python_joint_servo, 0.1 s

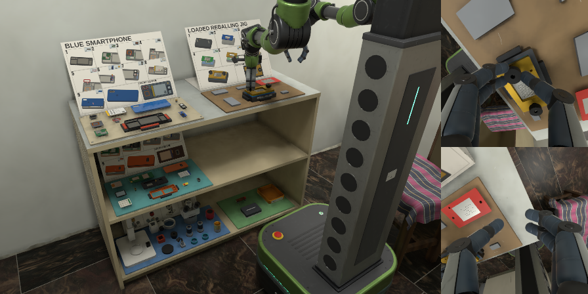R joints 12 11 78 39 -79 100, 553 -249 881, 1 0 -100, -44 -90 0, 32, tips 0 -25 145, 12 24 147, -12 24 147. L joints -19 2 80 15 -47 155, 494 58 827, -4 3 -100, 79 -61 -5, 17, tips 0 17 145, 12 -17 147, -12 -17 147. Torso joints 772. Base. Camera -633 920 1365, 73 -45 -52, -53 -85 0
right.servo_j([0.205, 0.187, 1.353, 0.686, -1.380, 1.741])
right.gripper.move(0.032)
right.move_thumb(0.000, -0.025, 0.145)
right.move_index(0.012, 0.024, 0.147)
right.move_middle(-0.012, 0.024, 0.147)
left.servo_j([-0.331, 0.038, 1.388, 0.267, -0.814, 2.697])
left.gripper.move(0.017)
left.move_thumb(0.000, 0.017, 0.145)
left.move_index(0.012, -0.017, 0.147)
left.move_middle(-0.012, -0.017, 0.147)
torso.move(0.772)
base.move(0.000, 0.000, 0.000)

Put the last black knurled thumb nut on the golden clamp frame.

right.move_thumb(0.000, -0.026, 0.145)
right.move_index(0.012, 0.025, 0.146)
left.servo_j([-0.333, 0.036, 1.404, 0.258, -0.828, 2.706])
left.gripper.move(0.002)
left.move_thumb(0.000, 0.009, 0.143)
left.move_index(0.012, -0.009, 0.144)
left.move_middle(-0.012, -0.011, 0.145)
